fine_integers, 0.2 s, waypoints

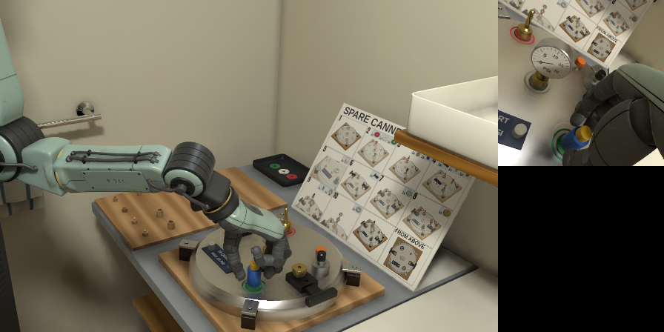R 97 -500 94, 0 0 -100, 48 -88 0, 31, tips 19 31 149, 30 81 150, 8 81 150, -13 48 80. Base. Camera -766 -605 696, 90 13 -41, 15 -99 3
9704,-49957,9440,30404,7802,-44,3118,1933,3085,14876,3040,8085,15037,802,8142,14975,-1325,4804,7976,0,0,0

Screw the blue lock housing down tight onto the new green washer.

9684,-50108,9428,28967,12083,-37,3096,1929,3119,14829,3042,8078,15039,772,8142,15009,-1327,4804,7987,-3,1,2
